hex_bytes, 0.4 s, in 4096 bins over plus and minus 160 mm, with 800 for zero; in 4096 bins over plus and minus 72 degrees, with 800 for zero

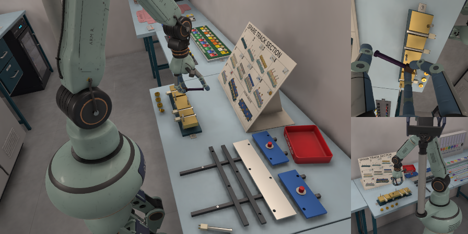R -33 543 831, -1 100 1, -99 -1 13, 61, tips 0 -90 143, 11 2 143, -13 3 144. Base. Camera 677, -8 63 77, 99 13 0

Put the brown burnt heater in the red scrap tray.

AA0418886809800A1DACC800800800800800800800800800800800800
